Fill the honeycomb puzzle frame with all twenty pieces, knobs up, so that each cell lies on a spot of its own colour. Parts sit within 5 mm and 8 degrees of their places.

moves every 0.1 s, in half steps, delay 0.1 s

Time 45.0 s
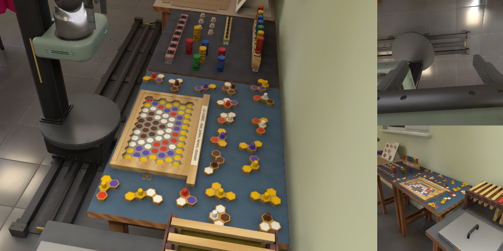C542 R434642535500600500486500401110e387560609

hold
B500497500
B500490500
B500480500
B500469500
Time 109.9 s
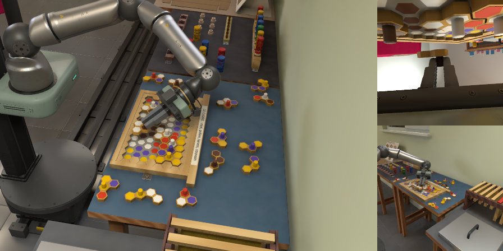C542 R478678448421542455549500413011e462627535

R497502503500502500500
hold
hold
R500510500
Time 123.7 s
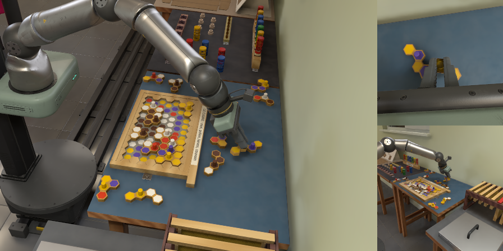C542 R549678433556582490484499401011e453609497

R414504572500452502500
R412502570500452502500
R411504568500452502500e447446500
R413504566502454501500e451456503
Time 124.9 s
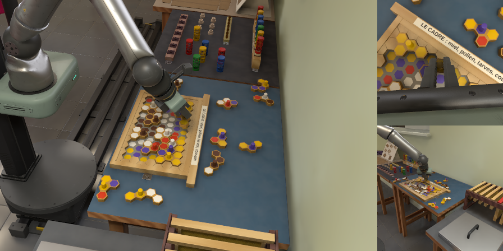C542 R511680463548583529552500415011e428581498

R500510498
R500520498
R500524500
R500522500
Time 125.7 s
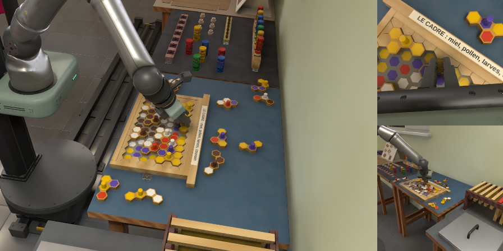C542 R511687463548583529552500415011e431583496

hold
hold
hold
R500500500500498500515
hold
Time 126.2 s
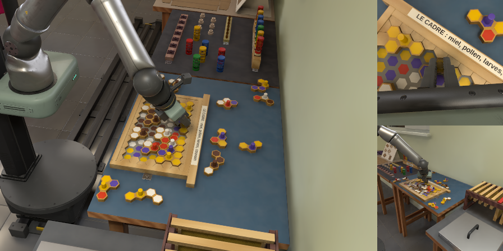C542 R511688463548583529553500415016e431584495

hold
hold
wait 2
R500482500
R501462498
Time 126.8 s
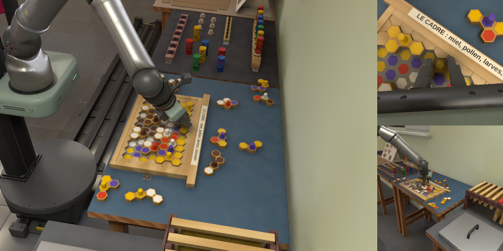C542 R511688463547583529553500415026e431584495

R507458486499504502500
R515468470496506509500
R533482439494512520500e542532503
R548496408492518527500e568564490
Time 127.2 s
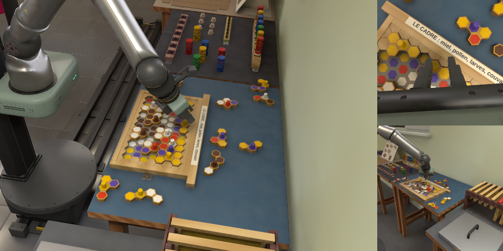C542 R513679458544586526550500413026e430582497

R555508395488522529500
R554512391486522530500
R551516402488520527500
R543518414489520521500
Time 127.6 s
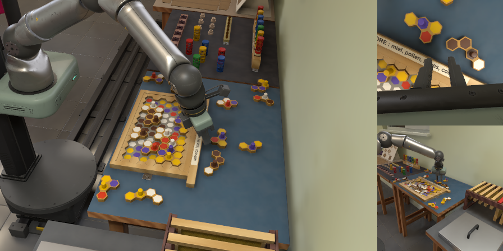C542 R526681432524596511533503406026e449607488

R530514437491514514500
R519514460494508510500
R510508481497504503500
R505502495
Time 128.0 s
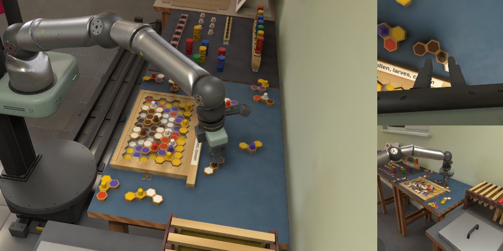C542 R531685423516599505526501403026e453622479

hold
hold
R502512500
R502524501
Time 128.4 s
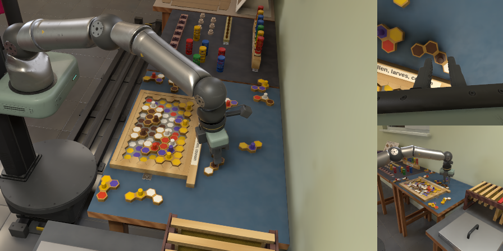C542 R531684423517598505526500403026e453622479

R502528500
R502522500
R500518500
R500510500
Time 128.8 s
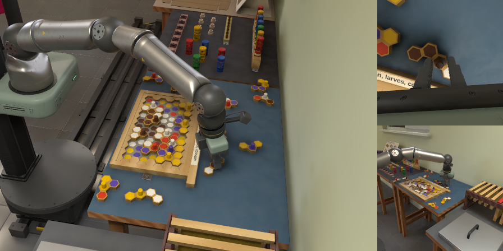C542 R532690423517598505526500403026e454624479

hold
hold
R500500500500500500474
hold
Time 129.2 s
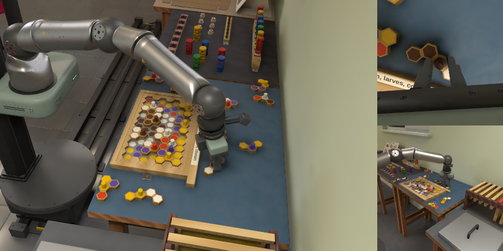C542 R532691423517598505526500403011e454625479

hold
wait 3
R498482500
R499462502500502500500
R493452506500510500500
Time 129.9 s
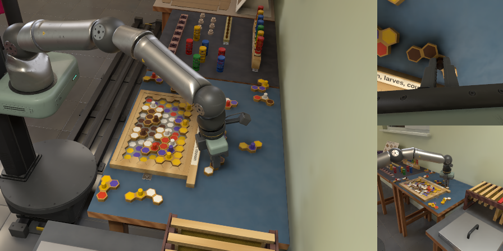C542 R532688423517598505526500403011e453623479

R484456512500522500500
R467464526500546500500e496428569
R450476541500568502500
R443488546500578502500
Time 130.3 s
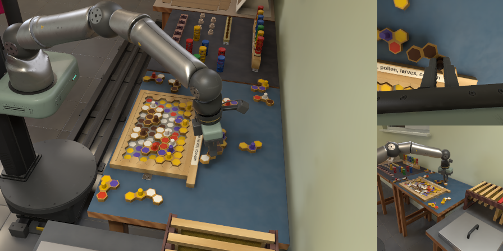C542 R528680426518598501506500400011e452613487

R439496545500580500500
R439500545499582502500
R437500546500582502500e491470591
R437502548500582502500e492480588
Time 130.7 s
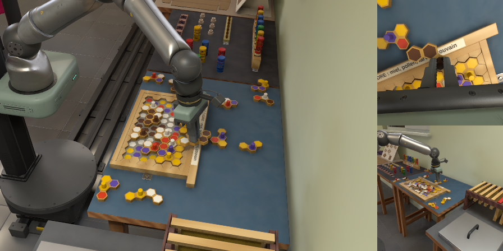C542 R515678436515598491448500415011e449598508

R437500548500582502500e489486583
R437500548500582502500e490494578
R438502550500582502500e491500576
R438502550500582500500e493506574
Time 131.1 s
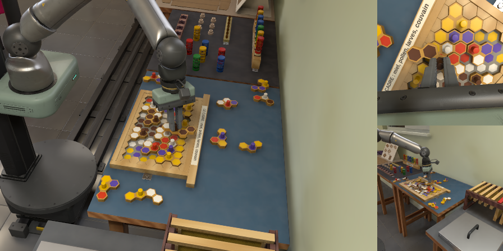C542 R499679447506598483405500469011e445595530

R438502550500582500500e494512571
R438502550500582502500e495516567
R438504552500580502500e496518561
R442508549500576502500e496520554
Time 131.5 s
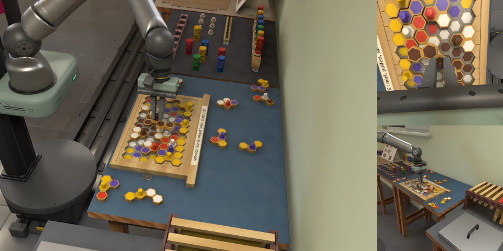C542 R485679458495598483405500532011e444598546

R450508541500566500500e496520546
R468506528500546500500
R481504517502526500500
hold
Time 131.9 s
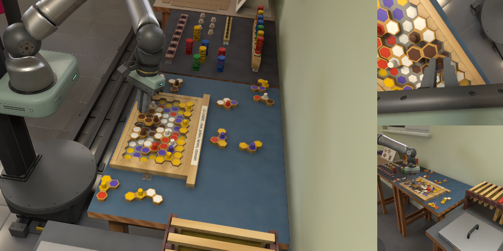C542 R475680466489598487427501568011e443601553

R499502502500502502500
hold
R500500500
R500500498
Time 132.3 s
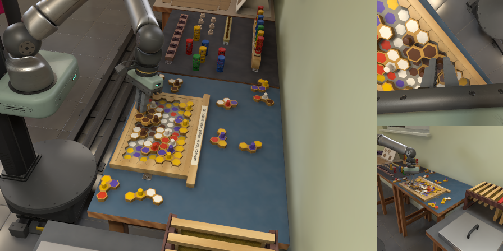C542 R475681467487598488429500570011e443601553

R500510500
R500520502
R499524502
R498522500
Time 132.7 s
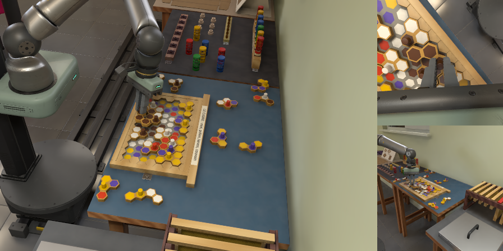C542 R475684467487598488429500570011e444602553

R500520498
R502518500
R500514500
R500510500
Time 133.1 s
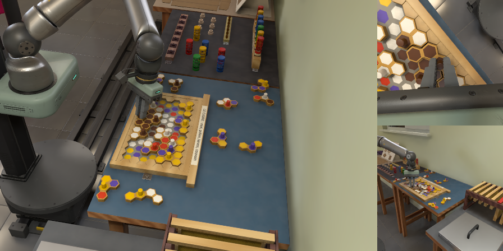C542 R475688467487598488429500570011e445603552

hold
R500502500
hold
hold
R500502500500500500515
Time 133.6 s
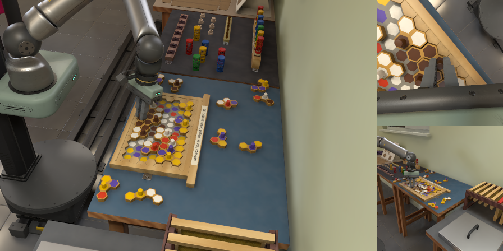C542 R474689467487598487429500570011e445604552

hold
hold
hold
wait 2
R500480500
